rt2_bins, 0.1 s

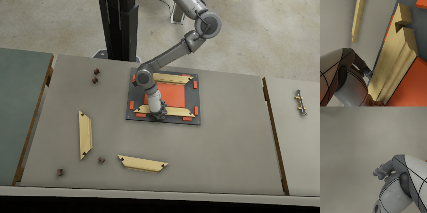R 608 -10 558, 44 88 17, 89 -45 2, 104, tips 9 -10 133, 25 112 135, 7 113 135, -11 113 131. L 372 614 30, -38 53 -76, -88 -46 12, 29, tips 13 -19 134, 16 -80 135, 7 -48 68, -11 -47 60. Base. Camera 772 671 955, -40 -9 -91, -49 86 14

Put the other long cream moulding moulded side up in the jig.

0 128 128 128 128 128 128 0 128 128 128 128 128 128 128 128 128 128 128 128 128 128 130 128 128 128 186 128 128 128 128 128 128 128 128 128 128 128 128 128 128 128
